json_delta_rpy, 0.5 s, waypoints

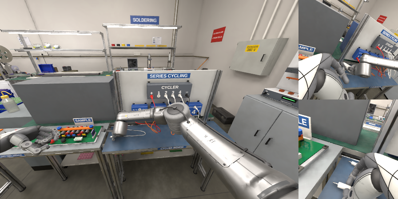R 708 213 765, 5 38 -93, 100 -2 5, 0, tips 18 39 122, 19 63 123, 6 47 79, -11 44 70. L 442 339 1022, -11 -88 -47, -99 8 9, 11, tips 17 -31 122, 18 -70 123, 7 -47 80, -11 -43 71. Base. Camera 147 -4 1339, 90 -7 -44, -8 -100 0

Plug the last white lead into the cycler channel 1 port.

{"right": {"position": {"x": -81.2, "y": -13.9, "z": 5.3}, "rotation": {"roll": -0.4, "pitch": -13.4, "yaw": 3.5}, "thumb": {"thumb_x": 0.0, "thumb_y": 8.0, "thumb_z": -3.3}, "index": {"index_x": 1.1, "index_y": -9.1, "index_z": -4.4}, "middle": {"middle_x": 0.1, "middle_y": 0.1, "middle_z": -5.9}, "ring": {"ring_x": 0.0, "ring_y": 0.0, "ring_z": -6.2}}, "left": {"position": {"x": -0.5, "y": -0.2, "z": 0.4}, "rotation": {"roll": 0.0, "pitch": -0.1, "yaw": 0.0}, "thumb": {"thumb_x": -0.2, "thumb_y": -0.2, "thumb_z": -0.2}, "index": {"index_x": -0.3, "index_y": 0.2, "index_z": -0.1}, "middle": {"middle_x": 0.0, "middle_y": -0.1, "middle_z": 0.2}, "ring": {"ring_x": 0.0, "ring_y": 0.0, "ring_z": 0.1}}}
